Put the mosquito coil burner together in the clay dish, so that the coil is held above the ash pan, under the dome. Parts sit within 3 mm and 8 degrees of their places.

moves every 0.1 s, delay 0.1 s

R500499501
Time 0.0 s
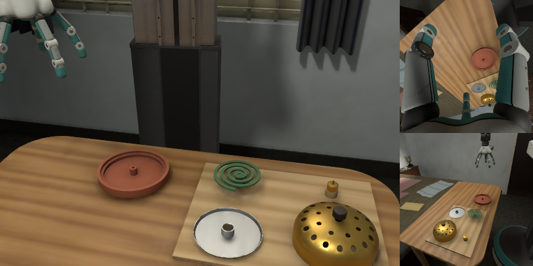C531 R418571439500600500599500489158t500410647i585472647m553573647r447573647l415472647e449427491

R504501499t500504500i496501500m498497500r502497500l504501500
R511503495t500507500i493502500m496494500r504494500l507502500
R521506490t500510500i491503500m494492500r506492500l509503500
R530510485t500510500i490503500m494491500r506491500l510503500
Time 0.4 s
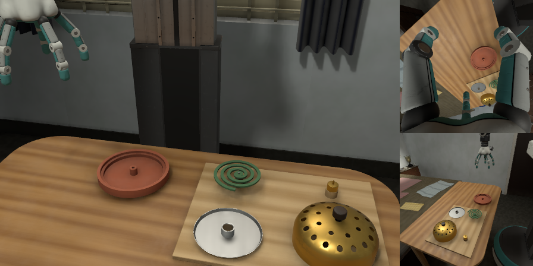C531 R423573436500600500599500489150t500417647i579474647m549567647r451567647l421474647e451428489

R538513482t500509500i490504500m494491500r506491500l510504500
R542513480t500507500i490504500m494491500r506491500l510504500
R543514479t500505500i490504500m493491500r507491500l510504500
R543515479t500505500i490503500m493491500r507491500l510503500
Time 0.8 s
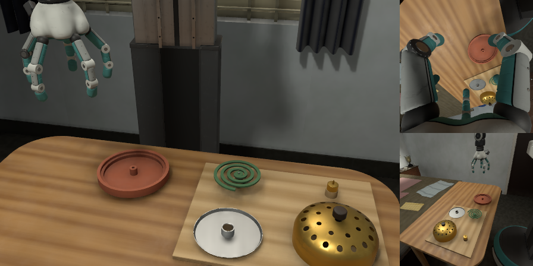C531 R439578428500600501599501489129t500426647i568478647m542558647r458558647l432478647e456430483

R543515479t500506500i489503500m493491500r507491500l511503500
R543515479t500507500i489503500m493491500r507491500l511503500
R542516479t500508500i489503500m493491500r507491500l511503500
R542517479t500509500i489504500m493491500r507491500l511504500
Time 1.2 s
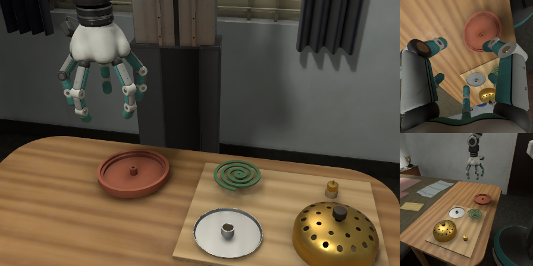C531 R458585418499600501599501489106t500434647i556482647m534547647r466547647l444482647e465436474

R542517479t500509500i489504500m493490500r507490500l511504500
R542517479t500509500i489504500m493490500r507490500l511504500
R541519480t500509500i489504500m493490500r507490500l511504500
R540520480t500510500i494502500m497495500r503495500l506502500
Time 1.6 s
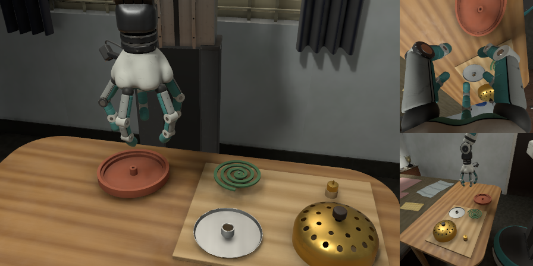C531 R479595407499600501599501489078t500446647i542487647m525535647r475535647l458487647e478447464

R539521480t500510500i494502500m497496500r503496500l506502500
R539522480t500511500
R538525481t500502499i497501499m498498499r502498499l503501499
R537527482t500508498i488504496m492490496r508490496l512504496
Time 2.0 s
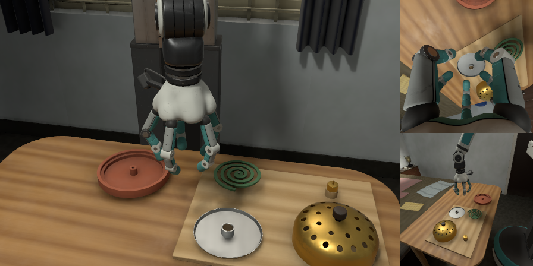C531 R497606398499600501599501489064t500457647i537488647m523531647r477531647l463488647e488460457

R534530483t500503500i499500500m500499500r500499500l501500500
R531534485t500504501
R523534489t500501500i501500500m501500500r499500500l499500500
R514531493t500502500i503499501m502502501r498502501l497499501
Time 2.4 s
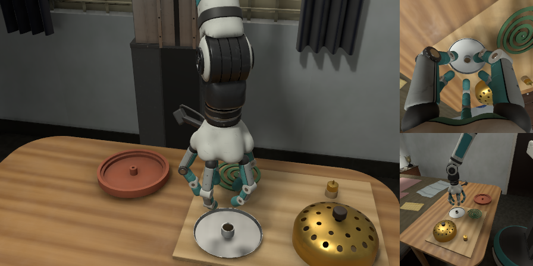C531 R510619391499600501599501489058t500461647i534489646m521529646r479529646l466489646e494473453

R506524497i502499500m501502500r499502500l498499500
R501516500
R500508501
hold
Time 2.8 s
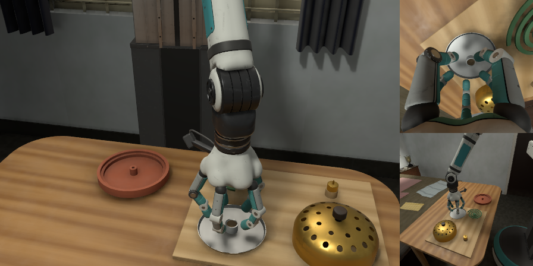C531 R513628390500600501599500489059t500462647i536488646m522530646r478530646l464488646e497485451

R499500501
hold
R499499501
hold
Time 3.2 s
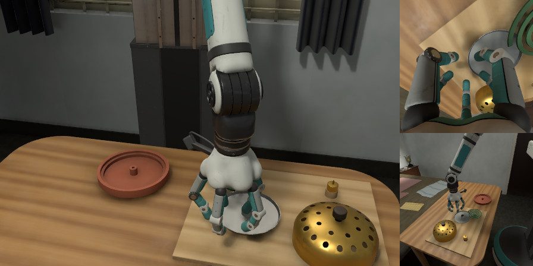C531 R513629390500600500599500489060t500463647i536488646m522531646r478531646l464488646e497486451

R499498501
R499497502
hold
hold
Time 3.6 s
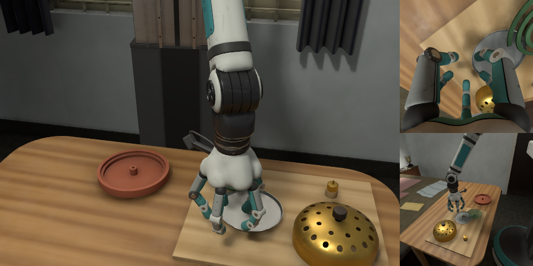C531 R513628390500600500599500489060t500463647i536488646m522531646r478531646l464488646e497485451

R500499500
R504501498500501500500
R509505496
R508513497499502500500
R504518499499502500500
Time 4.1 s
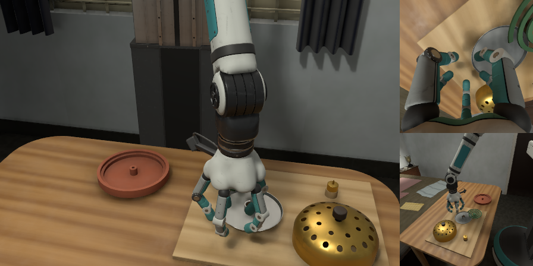C531 R515631388500600500599500487060t500463647i536488646m522531646r478531646l464488646e499489450

R500516500
R499510500500501499500
R496504495
R493500490
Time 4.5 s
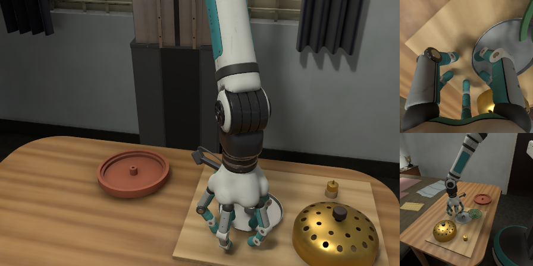C531 R516637388500600500599500485060t500463647i536488646m522531646r478531646l464488646e499494450

R492499486
R491499483
R490499482
R490499483
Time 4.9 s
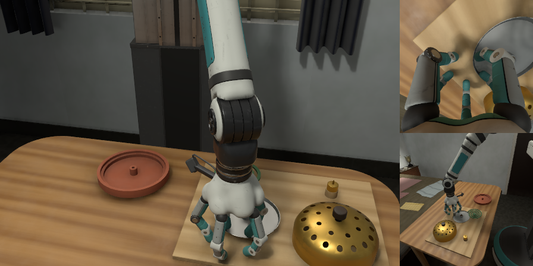C531 R513637382500600500599500485060t500463647i536488646m523531646r478531646l464488646e496499449

R491499486
R493498489
R496491495
R500484501
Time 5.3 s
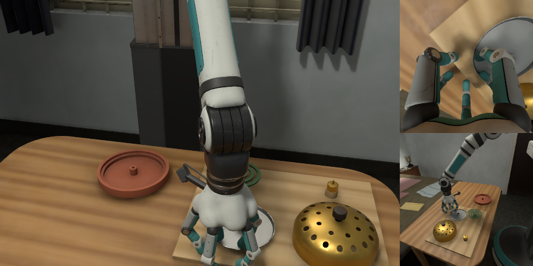C531 R509637375500600500599500485060t500463647i536488646m523531646r478531646l464488646e493504449

R503480509
R507481516
R511487524
R514495531
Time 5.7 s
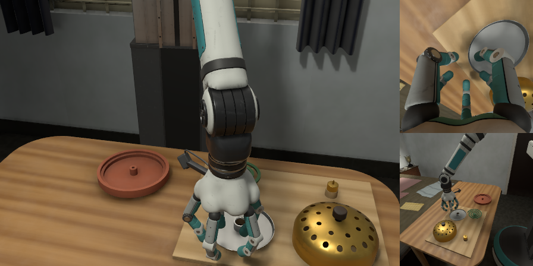C531 R512629379500600500599500485060t500463647i536488646m522531646r478531646l464488646e496492449

R514498531
R512498527
R509499520500500500500
R505499513
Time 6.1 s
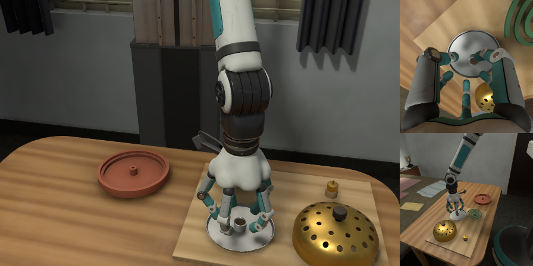C531 R517629390500600500599500485060t500463647i536488646m522531646r478531646l464488646e499485451

R502499506
hold
hold
hold
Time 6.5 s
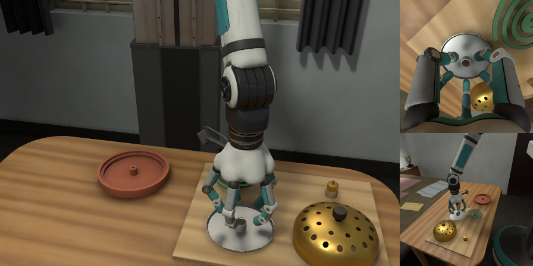C531 R519629393500600500599500485060t500463647i536488646m522531646r478531646l464488646e501484452

R499504501t500502500i499500500m499499500r501499500l501501500
R499510501t500505500i496502500m497496500r503496500l505502500
R499513501t500508500i492503500m495493500r505493500l508503500
R499514501t500510500i490503500m494491500r506491500l510503500
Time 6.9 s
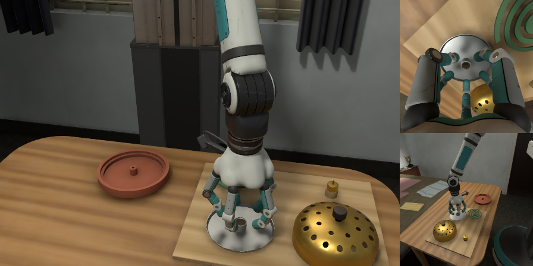C531 R519633393500600500599500485052t500467647i533489646m520528646r480528647l467490647e501487451

R499511501500500500500t500505500i494502500m497496500r503496500l505501500
R499507501t500504500i495501500m497496500r503496500l505501500
R499503501t500502499i497501499m498498499r502498499l503501499
Rt500508497i490503496m493491496r507491496l510504496
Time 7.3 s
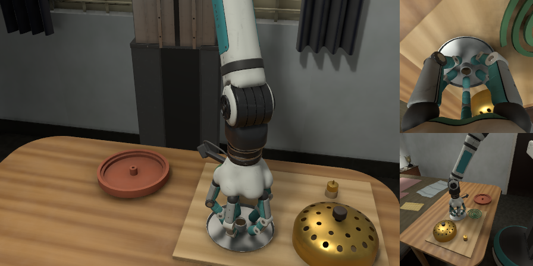C531 R518637393500600500599500485038t500473646i526491646m516522646r484522647l474491646e501491451

Rt500501500i498501500m499498500r501498500l502501500
Rt500503499i495502498m497496498r503496498l505502498
Rt500498502i503499502m502503502r498502502l497499502
Rt500502501i499500501m499499501r501499501l501500501
Rt500502501i499500502r501499502l501500502
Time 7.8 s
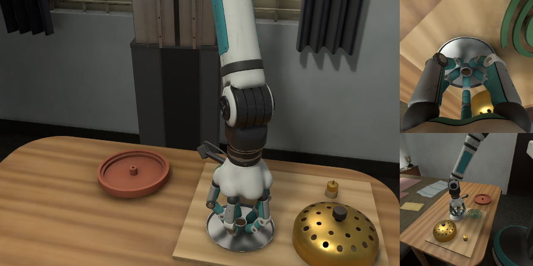C531 R518637393500600500599500485031t500476646i522493646m514519646r486519646l478493646e501491451

Rt500504500i497501501m498498501r502497501l503501501
Rt500505500i496501500m498497500r503496500l504501500
Rt500505500i495502500m498497500r503496500l505502500
Rt500505500i495502500m497496500r501499500l505502500
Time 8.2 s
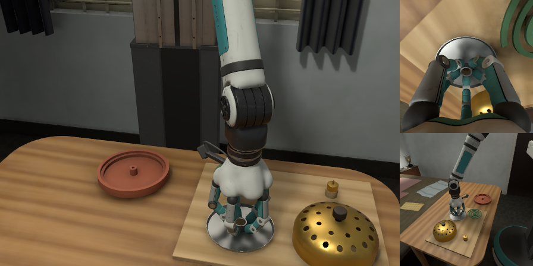C531 R518637393500600500599500485024t500481647i519494647m512517646r488516647l480494647e501491451

Rt500499500i495502500m499498500l501500500
Rt500506497i492502496m495493496r506492495l508502495
Rt500512493i485505490m490487490r511484489l517505489
R500498501
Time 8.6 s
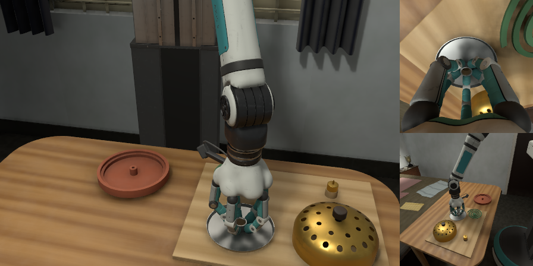C531 R518637393500600500599500485021t500482647i517494647m511515646r489516647l482494646e501491451

R499491501l516505491
R499483501i486504492m493488492r510486491l515506491
R498474502r511487491l515507491
R495470504t500512494i485503492m493487492r512486491l516507491
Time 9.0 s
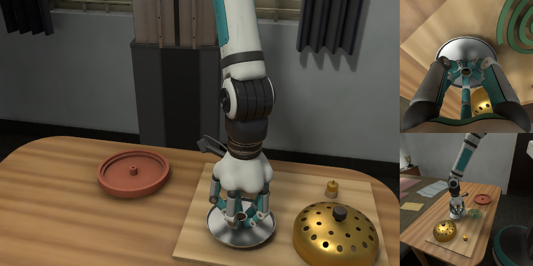C531 R518630394500600500599500485020t500483646i516495646m510515645r489515646l483494646e501485452

R484474512t500513493i483504490m491486491r513484489l518508489
R472481522t500515491i481505488m490484489r514482487l520508487
R463488529i480505487m489483488r514481486l521509486
R458494532
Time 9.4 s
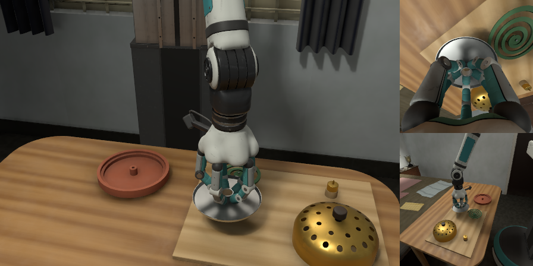C531 R508622402500600500599500485019t500483646i516495646m510515645r489515646l483494646e495472453

R456497533
R457498533
R457499533
R457499534
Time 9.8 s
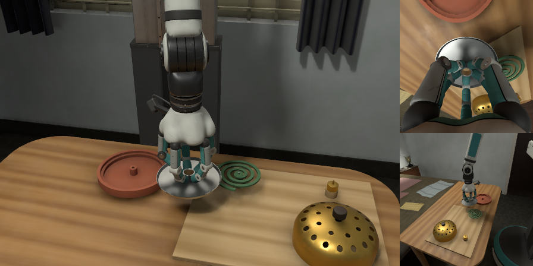C531 R491622415500600500599499485019t500483646i516495646m510515645r489515646l483494646e487465454

R457499534
R457501533
R458504533
R461507531
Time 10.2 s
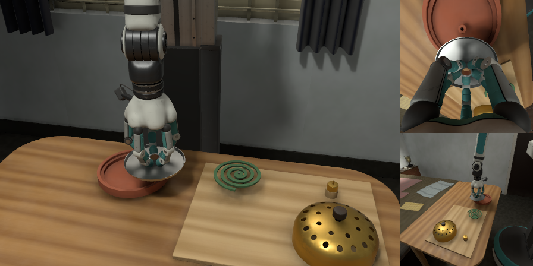C531 R470622431500600500599499485019t500483646i516495646m510515645r489515646l483494646e471461456

R469511524
R479515516
R490514509
R497510503
